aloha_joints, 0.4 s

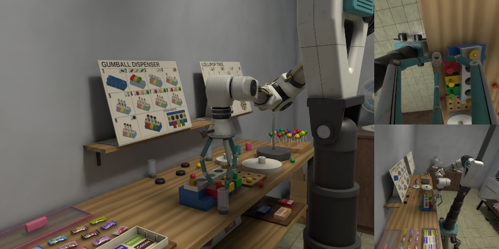R joints 50 13 -93 124 51 -102 138, 293 101 900, 0 -1 -100, 87 -49 1, 50, tips 0 -31 200, 27 16 200, -27 16 200. Torso joints 496. Base. Camera -308 808 1235, 72 -68 -16, -69 -72 -4
[0.876, 0.231, -1.623, 2.172, 0.882, -1.781, 2.404, 0.29, 0.000, -0.031, 0.200, 0.027, 0.016, 0.200, -0.027, 0.016, 0.200, 0.496, 0.000, 0.000, 0.000]

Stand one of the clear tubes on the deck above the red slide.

[0.871, 0.234, -1.628, 2.165, 0.872, -1.769, 2.398, 0.29, 0.000, -0.031, 0.200, 0.027, 0.016, 0.200, -0.027, 0.016, 0.200, 0.496, 0.000, 0.000, 0.000]
